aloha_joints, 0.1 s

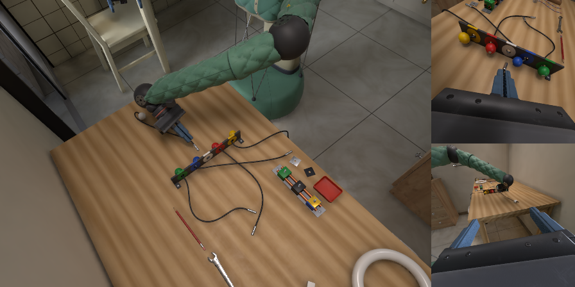R joints 33 68 -28 123 -53 36 -59, 680 -248 948, 35 92 -15, 93 -32 18, 110. L joints 103 33 -121 84 -108 112 143, 872 382 800, -13 80 -58, 99 15 0, 4. Torso joints 477. Camera 1080 892 1642, -27 -43 -86, -74 66 -10
[1.794, 0.585, -2.120, 1.458, -1.879, 1.954, 2.503, 0.03, 0.577, 1.183, -0.489, 2.140, -0.921, 0.632, -1.028, 1.00, 0.477]

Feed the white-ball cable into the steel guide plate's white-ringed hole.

[1.792, 0.581, -2.136, 1.412, -1.800, 1.987, 2.573, 0.00, 0.578, 1.183, -0.489, 2.140, -0.921, 0.632, -1.028, 1.00, 0.477]
